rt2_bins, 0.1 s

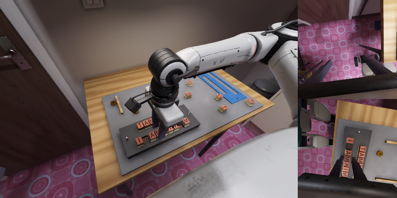R 318 -155 72, 0 0 -100, 100 -1 0, 35. L 350 330 140, 0 0 -100, 1 -100 0, 128. Base. Head -25 47. Camera 142 -34 463, 62 -29 -73, -42 -91 0

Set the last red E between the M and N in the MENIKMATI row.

0 128 119 130 128 128 126 179 128 128 128 128 128 128 0 128 128 128 128 128
